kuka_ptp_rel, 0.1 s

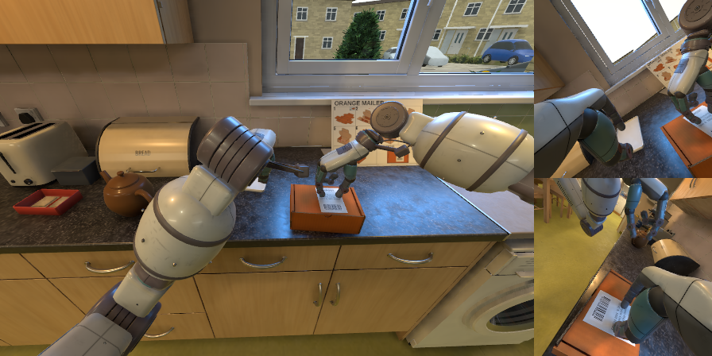R joints 105 52 -72 94 110 -72 -48, 734 -199 95, 0 0 -100, 8 100 0, 16, tips 22 33 153, 23 83 155, 9 54 93. L joints 72 14 -35 130 3 -104 36, 692 6 204, 44 -4 -90, -89 8 -44, 16, tips 22 -32 153, 23 -83 154, 9 -54 93. Torso joints 427. Base. Head 0 34. Camera 228 0 489, 83 0 -56, 0 -100 0

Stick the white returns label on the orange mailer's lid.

R: PTP_REL {A1 0.15, A2 0.47, A3 0.27, A4 1.02, A5 0.01, A6 -0.13, A7 0.71}
R: GRIP(15.6)
L: PTP_REL {A1 -0.02, A2 0.08, A3 0.10, A4 0.17, A5 0.07, A6 -0.07, A7 -0.02}
